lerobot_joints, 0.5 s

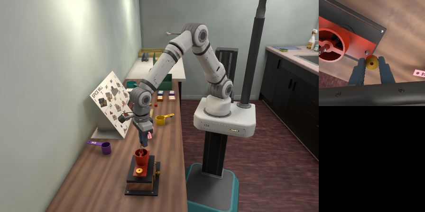R joints 28 33 97 0 50 -169, 550 -266 138, 0 0 -100, -64 -77 0, 25. Torso joints 545. Base. Camera 1231 90 704, -83 -33 -45, -36 93 -2
{"j1.pos": 28.4, "j2.pos": 32.9, "j3.pos": 97.0, "j4.pos": -0.1, "j5.pos": 50.1, "j6.pos": -168.8, "grip.pos": 22, "t1.pos": 544.5, "forward.pos": 0.0, "left.pos": 0.0, "turn_left.pos": 0.0}

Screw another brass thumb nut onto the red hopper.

{"j1.pos": 27.7, "j2.pos": 35.0, "j3.pos": 95.7, "j4.pos": -0.2, "j5.pos": 49.4, "j6.pos": -168.0, "grip.pos": 19, "t1.pos": 544.5, "forward.pos": 0.0, "left.pos": 0.0, "turn_left.pos": 0.0}
